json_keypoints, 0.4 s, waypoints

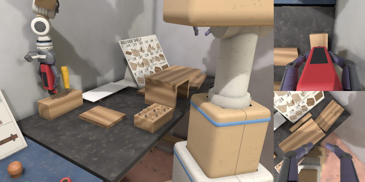R 404 -93 330, 37 0 -93, 0 -100 0, 34, tips 0 -26 146, 0 25 146. L 343 605 138, 0 0 -100, 68 74 0, 40, tips 0 29 146, 0 -28 147. Base. Camera -558 417 430, 92 -19 -36, -20 -98 0
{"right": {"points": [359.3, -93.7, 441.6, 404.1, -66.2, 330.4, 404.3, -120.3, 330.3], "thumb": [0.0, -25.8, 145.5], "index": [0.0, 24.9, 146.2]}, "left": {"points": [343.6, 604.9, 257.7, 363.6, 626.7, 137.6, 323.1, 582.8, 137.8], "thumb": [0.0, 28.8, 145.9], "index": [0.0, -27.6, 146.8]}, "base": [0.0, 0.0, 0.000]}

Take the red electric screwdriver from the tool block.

{"right": {"points": [359.6, -93.7, 441.4, 404.5, -66.1, 330.2, 404.6, -120.0, 330.0], "thumb": [0.0, -25.9, 145.5], "index": [0.0, 25.3, 146.1]}, "left": {"points": [343.5, 604.9, 261.7, 356.7, 619.2, 141.7, 330.0, 590.3, 141.7], "thumb": [0.0, -18.1, 117.6], "index": [0.0, 33.0, 98.7]}, "base": [0.3, 0.5, -0.001]}
